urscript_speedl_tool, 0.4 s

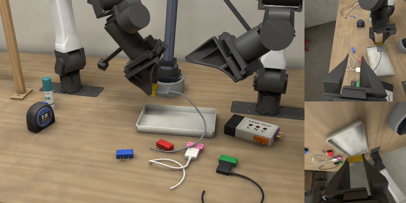R -16 451 935, 60 79 -8, 32 -16 93, 39. L 80 314 792, -80 59 12, 38 34 86, 36. Camera 554, -1 47 88, 100 2 0

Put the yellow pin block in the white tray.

speedl(in_tool([0.083, -0.011, 0.097, 0.19, 0.10, -0.25]), a=5) # right
rq_move(138) # right
speedl(in_tool([0.000, 0.000, 0.000, 0.00, 0.00, 0.00]), a=5) # left
rq_move(133) # left
